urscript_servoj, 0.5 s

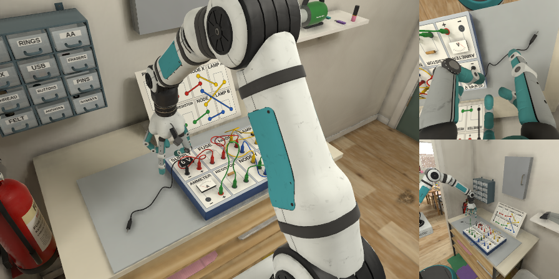R joints 1 32 98 0 50 -29, 617 -9 193, 0 0 -100, 89 46 0, 36, tips 0 -26 132, 66 -21 155, 15 21 133, -15 21 132, -65 -21 155. Torso joints 729. Base. Camera -35 255 811, 66 -41 -63, -52 -85 1
servoj([0.0181, 0.5550, 1.7130, 0.0026, 0.8684, -0.4994])
rq_move(197)
set_thumb([0.000, -0.026, 0.132])
set_index([0.066, -0.021, 0.155])
set_middle([0.015, 0.021, 0.133])
set_ring([-0.015, 0.021, 0.132])
set_little([-0.065, -0.021, 0.155])
set_torso([0.729])
set_base([0.000, 0.000, 0.0000])

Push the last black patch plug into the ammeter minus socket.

servoj([-0.0835, 0.4822, 1.6626, 0.0539, 1.0646, -0.1381])
rq_move(198)
set_thumb([0.000, -0.026, 0.133])
set_index([0.053, -0.017, 0.155])
set_middle([0.016, 0.021, 0.132])
set_little([-0.050, -0.017, 0.154])
